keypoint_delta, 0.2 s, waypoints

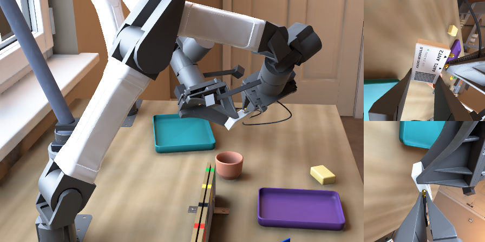R 131 434 1069, -3 67 74, -47 -66 58, 7. L 99 465 1086, 40 67 -63, 23 -74 -63, 44. Camera 538, -1 40 92, 100 3 0

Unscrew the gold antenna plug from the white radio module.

R507507494489479519484493501 L500500500498506505503492493
